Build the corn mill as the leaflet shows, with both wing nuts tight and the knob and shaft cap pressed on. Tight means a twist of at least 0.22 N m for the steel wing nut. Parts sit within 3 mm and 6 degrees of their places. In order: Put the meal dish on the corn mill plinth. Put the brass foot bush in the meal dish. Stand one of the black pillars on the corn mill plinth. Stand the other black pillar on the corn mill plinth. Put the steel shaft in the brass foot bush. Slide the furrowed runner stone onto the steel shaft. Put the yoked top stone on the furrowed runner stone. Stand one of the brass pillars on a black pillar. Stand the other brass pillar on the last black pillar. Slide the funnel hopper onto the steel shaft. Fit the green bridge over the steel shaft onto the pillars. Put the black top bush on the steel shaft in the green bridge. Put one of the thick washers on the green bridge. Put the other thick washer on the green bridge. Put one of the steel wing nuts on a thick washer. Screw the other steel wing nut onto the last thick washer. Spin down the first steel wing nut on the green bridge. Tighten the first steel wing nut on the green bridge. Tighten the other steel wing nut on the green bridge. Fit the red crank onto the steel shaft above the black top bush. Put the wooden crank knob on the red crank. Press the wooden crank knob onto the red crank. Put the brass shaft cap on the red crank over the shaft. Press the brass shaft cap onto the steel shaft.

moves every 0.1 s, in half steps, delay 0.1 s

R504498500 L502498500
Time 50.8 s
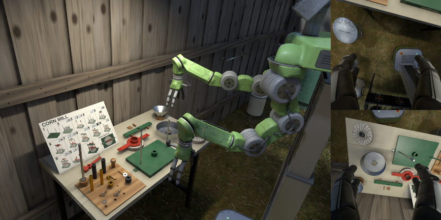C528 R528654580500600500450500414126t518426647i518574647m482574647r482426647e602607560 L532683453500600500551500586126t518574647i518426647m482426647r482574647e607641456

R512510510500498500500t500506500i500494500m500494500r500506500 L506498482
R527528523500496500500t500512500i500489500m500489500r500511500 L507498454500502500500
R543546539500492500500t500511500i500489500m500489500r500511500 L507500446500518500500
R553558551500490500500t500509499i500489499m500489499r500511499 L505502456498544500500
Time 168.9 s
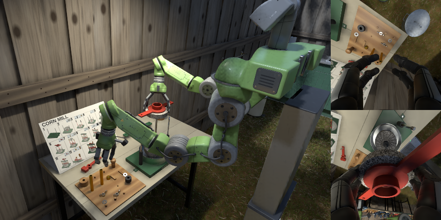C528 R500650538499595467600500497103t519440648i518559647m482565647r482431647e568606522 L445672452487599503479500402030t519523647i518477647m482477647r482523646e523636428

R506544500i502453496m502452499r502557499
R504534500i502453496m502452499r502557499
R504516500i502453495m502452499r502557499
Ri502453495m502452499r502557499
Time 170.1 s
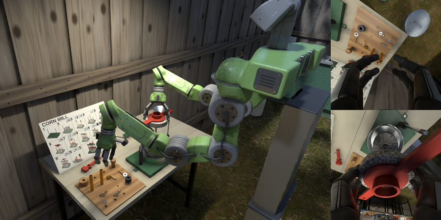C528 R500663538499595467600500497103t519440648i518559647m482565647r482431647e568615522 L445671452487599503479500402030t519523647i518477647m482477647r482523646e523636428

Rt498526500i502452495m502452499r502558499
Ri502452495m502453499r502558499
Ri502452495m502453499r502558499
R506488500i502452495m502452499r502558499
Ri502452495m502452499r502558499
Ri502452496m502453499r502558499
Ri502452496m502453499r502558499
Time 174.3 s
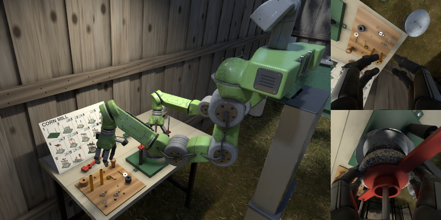C528 R500701538500595469600500498103t519440648i518559647m482565647r482432647e569632521 L445671451486599503479500402030t519523647i518477647m482477647r482523646e523636428

R504510500i502452495m502453499r502560498
Ri502452495m502453499r502560498
Ri502452495m502452499r502560498
Ri502452495m502452499r502560498
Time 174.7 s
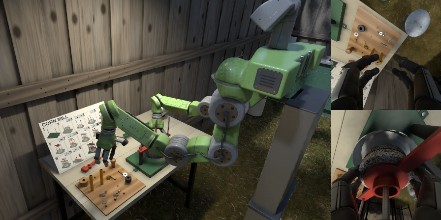C528 R500706538499595469600500498103t519440648i518559647m482565647r482432647e568632521 L445671451486599503479500402030t519523647i518477647m482477647r482523646e523636428

Rt499523501i502454497m502455500r502556500 Lr500501500
R504498498500500500500t499511501i501478501m501478503r501528504 L494508504500500502500t500503500i500497500m500497500r500503500
Rt500499500i500500501m500500501r500500501 L480524510500500504500
R504498500i500501500m500501500r500499500 L462542519502500506500
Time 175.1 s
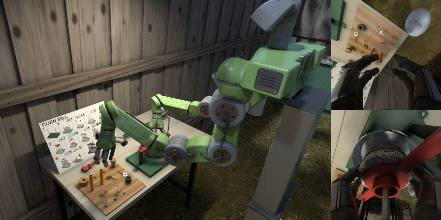C528 R500706538500595470600500498104t519440648i518560647m482565647r482431647e568632521 L443673452486599503479500402033t519524647i518476647m482476647r482524646e523636428

Rt500499500i500501500m500501500r500499500 L449556525502500508500
Rt500498500i500501500m500501500r500499500 L443562527502500510500
Rt500497500i500502500m500502500r500498500 L443564529502498510500
Rt500490500i500513500m500510498r500491497 L445562529502498510500
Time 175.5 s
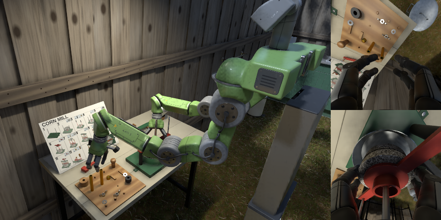C528 R500706538499595469600500498110t519437648i518563647m482568647r482428646e568632521 L432685457481598504480500402036t519526647i518474647m482474647r482525646e517639431

Rt500489498i500518497m500514496r500490496 L447558529502500510500
R506484498t499489497i500512498m500509497r500493497 L457546523502500510500
R504458498i500503498m500502499r500499499 L470532517500500508500
R506436502500502500500m500497500r500502501 L486518508500500506500
